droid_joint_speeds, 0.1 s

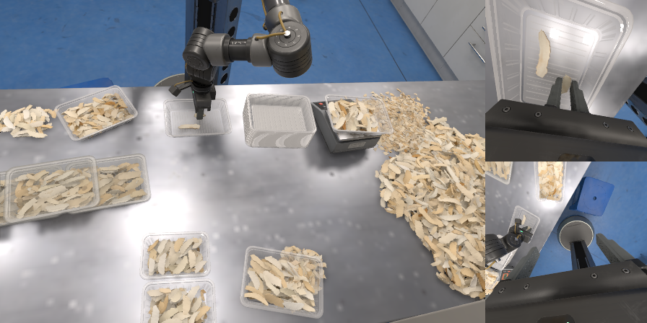R joints 152 -8 -119 94 -42 58 -158, 412 51 418, 0 0 -100, 0 -100 0, 110. L joints 85 51 -111 127 -71 -17 121, 377 320 16, 0 0 -100, -68 -73 0, 17. Torso joints 687. Camera 978 745 892, -51 -20 -84, -56 81 16

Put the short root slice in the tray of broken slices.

[0.00, 0.01, 0.00, 0.01, 0.00, 0.00, 0.00, 0.00, 0.09, 0.01, 0.03, 0.08, -0.08, 0.08, 0.08, 0.85, 0.000]
